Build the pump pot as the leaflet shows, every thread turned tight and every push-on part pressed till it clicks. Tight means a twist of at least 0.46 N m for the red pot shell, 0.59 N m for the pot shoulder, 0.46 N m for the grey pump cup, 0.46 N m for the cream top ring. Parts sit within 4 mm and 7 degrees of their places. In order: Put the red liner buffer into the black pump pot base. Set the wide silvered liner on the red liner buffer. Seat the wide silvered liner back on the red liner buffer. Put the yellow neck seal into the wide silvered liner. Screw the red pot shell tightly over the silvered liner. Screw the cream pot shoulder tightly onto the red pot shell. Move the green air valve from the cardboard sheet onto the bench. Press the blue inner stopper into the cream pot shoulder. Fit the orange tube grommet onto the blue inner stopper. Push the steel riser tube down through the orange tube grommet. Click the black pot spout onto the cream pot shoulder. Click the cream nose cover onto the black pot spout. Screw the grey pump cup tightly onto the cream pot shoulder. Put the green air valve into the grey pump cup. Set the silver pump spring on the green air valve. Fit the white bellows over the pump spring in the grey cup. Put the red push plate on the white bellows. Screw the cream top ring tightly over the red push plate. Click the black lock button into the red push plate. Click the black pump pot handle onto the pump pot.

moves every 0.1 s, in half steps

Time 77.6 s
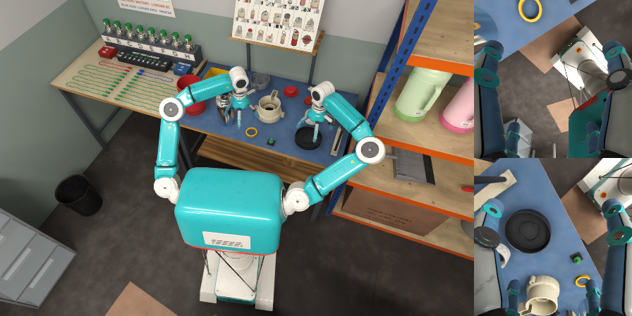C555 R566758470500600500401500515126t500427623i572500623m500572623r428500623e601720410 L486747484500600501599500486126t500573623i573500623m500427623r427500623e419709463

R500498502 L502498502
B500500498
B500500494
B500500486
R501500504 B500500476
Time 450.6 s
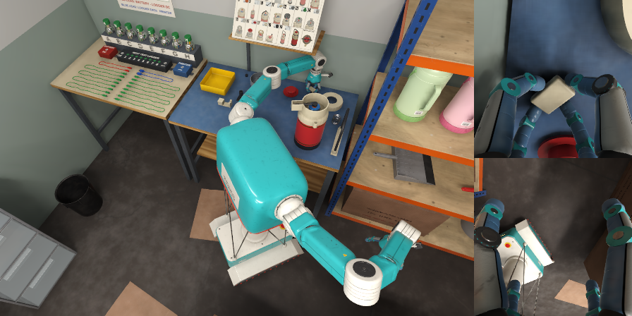C555 R620800341500600500422500437126t500428624i572500623m500573623r427500623e565718302 L591811589500600500563500422042t500527624i521500624m500471623r480500624e524759559

Lt500493497i492500496m500509497r508500496
Lt500482492i477500487m500525489r523500487
Lt500473485i465500474m500537478r534500474
Lt500471483i463500471m500539475r537500471
Lt500472484m500538476r536500472
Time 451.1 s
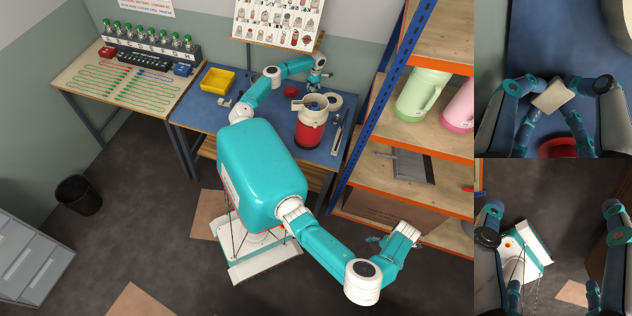C555 R620800341500600500422500437126t500428624i572500623m500573623r427500623e565718302 L591811589500600500563500422037t500525622i519500623m500474622r482500622e524759559

Li464500472
hold
hold
L493488493
L485478481
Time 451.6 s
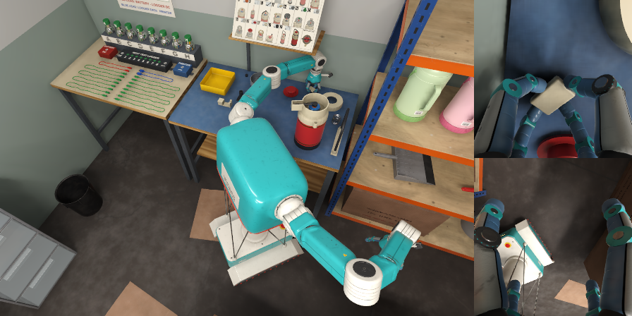C555 R621800341500600500422500437126t500428624i572500623m500573623r427500623e565718302 L591810588500600500563500422037t500524622i519500622m500474622r482500622e523759560

L474478467
L466482453
L461484446
L459484444
L459486444
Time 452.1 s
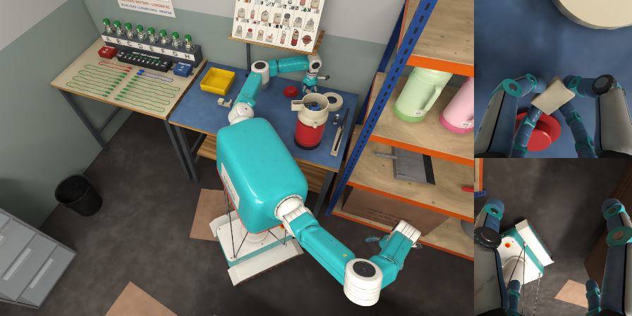C555 R620800341500600500422500437126t500428624i572500623m500573623r427500623e565718302 L582804575500600501563501422037t500524622i519500622m500474622r482500622e508756567

L461486444
L461486444
L461486444498500502500
L461484446
L461484446
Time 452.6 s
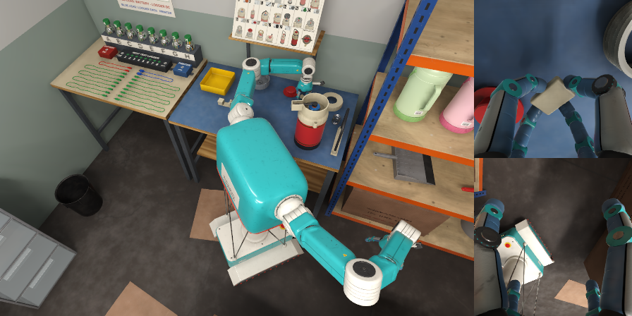C555 R620800341500600500422500437126t500428624i572500623m500573623r427500623e565718302 L572799560500600501563500422037t500524622i519500622m500474622r482500622e498753570

L459486444
L461486446
L461484446
L461484446
L464488451
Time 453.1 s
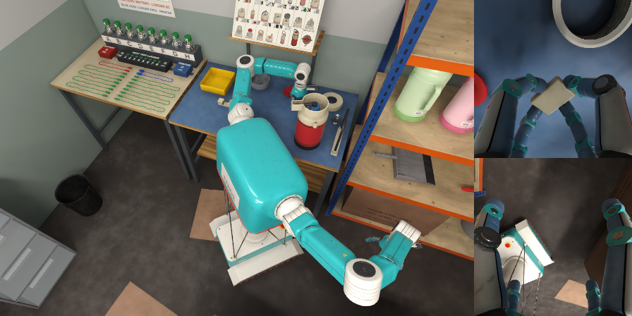C555 R620800341500600500422500437126t500428624i572500623m500573623r427500623e565718302 L561795544500600501563500422037t500524622i519500622m500474622r482500622e491749571

L472490462
L484496479
L493500495
hold
hold
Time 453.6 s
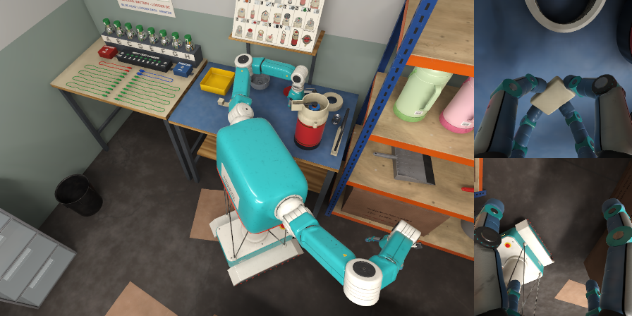C555 R620800341500600500422500437126t500428624i572500623m500573623r427500623e565718302 L558793539500600501563500422037t500524622i519500622m500474622r482500622e490748571

B500500501
B499500511
B498500528
R499500506 L495502503 B498500545
B498502552
